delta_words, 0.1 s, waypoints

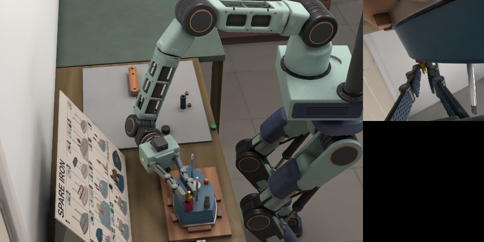R 16 1097 971, 45 -4 -89, 89 0 46, 15. Base. Camera 1988, 0 66 75, 100 -1 0

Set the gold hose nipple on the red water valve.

R down 2 tipaway 0 close 8 B500500500
